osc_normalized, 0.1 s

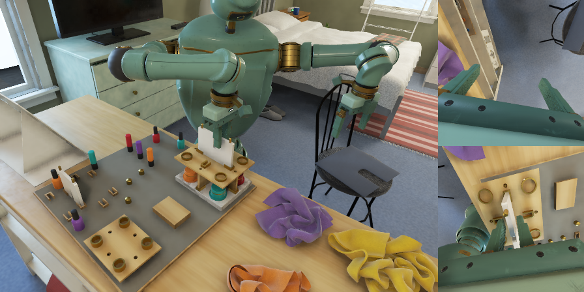R 539 -66 181, 0 0 -100, 69 -72 0, 22. L 477 344 174, 0 0 -100, -38 92 0, 110. Camera 1190 -161 634, -81 11 -58, 10 99 5

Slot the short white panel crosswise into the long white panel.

[0.002, 0.001, 0.033, -0.007, -0.002, 0.000, 0.60, 0.000, 0.000, 0.000, 0.000, 0.000, 0.000, -1.00]
